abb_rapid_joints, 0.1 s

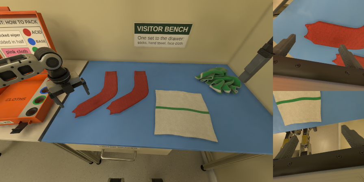R joints -6 117 19 117 120 -88 33, 335 -343 1109, 0 0 -100, 0 -100 0, 110. L joints 71 59 -80 102 79 -86 82, 435 289 892, 0 0 -100, 64 -77 0, 110. Torso joints 423. Base. Head 0 48. Camera 119 0 1294, 67 0 -74, 0 -100 0
T_ROB_R: MoveAbsJ [-5.7,117.2,19.5,117.1,119.8,-88.4,32.7], vmax, fine, tool0;
T_ROB_R: g_MoveTo 110.0;
T_ROB_L: MoveAbsJ [71.0,59.3,-79.7,102.4,79.1,-86.2,82.2], vmax, fine, tool0;
T_ROB_L: g_MoveTo 110.0;
Set_torso [422.7];
Set_base [0.0,0.0,0.0];
Set_head [0.0,48.0];

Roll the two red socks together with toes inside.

T_ROB_L: MoveAbsJ [69.1,58.6,-80.4,101.4,77.5,-84.2,82.1], vmax, fine, tool0;
T_ROB_L: g_MoveTo 70.0;
Set_base [-0.2,0.0,0.0];
